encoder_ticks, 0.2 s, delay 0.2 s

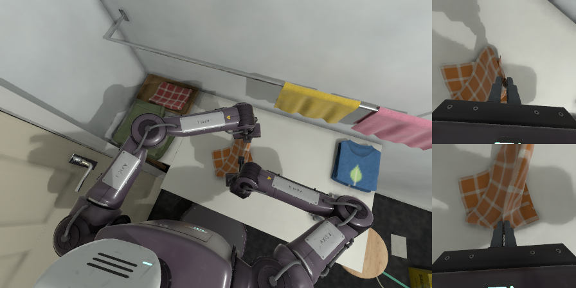R joints 63 48 -90 129 -73 -46 149, 367 -118 97, 35 9 -93, 24 -97 0, 2. L joints 93 -12 -111 57 -65 12 -5, 534 -129 144, 8 -12 -99, 22 -96 14, 10. Torso joints 787. Base. Camera 215 -129 988, 29 16 -94, 23 -97 -9
2763,2591,1025,3513,1213,1528,3743,2,3111,1915,787,2694,1310,2187,1994,10,787,0,0,2048

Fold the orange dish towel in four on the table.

2761,2602,1026,3514,1221,1531,3731,0,3107,1960,810,2766,1355,2132,2018,1,787,0,0,2048
